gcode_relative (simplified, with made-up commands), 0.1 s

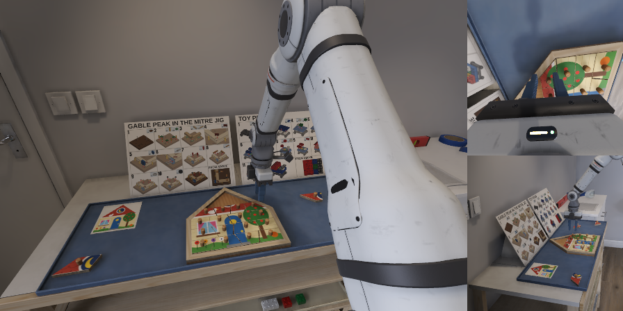R 611 -28 72, 0 0 -100, -100 3 0, 30. Camera 22 165 548, 87 -15 -47, -17 -98 -1

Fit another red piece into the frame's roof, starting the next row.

G91 G1 X1.4 Y-23.6 Z-0.2
